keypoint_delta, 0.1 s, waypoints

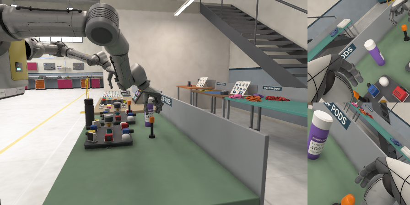R -10 202 1039, 0 100 0, 80 0 60, 55, tips 13 15 134, 26 86 135, 6 86 136, -11 43 71. L -270 91 1389, 0 100 0, -100 0 5, 45, tips 14 -20 134, 26 -81 136, 7 -82 136, -11 -43 71. Base. Camera 349, 0 15 99, 100 1 0

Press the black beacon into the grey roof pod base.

R499512500507501504496501494t501504500i500496500m500496500r500501499 L500500500496500500505500499t500502500i500499500m500500499r500499499 B500500500
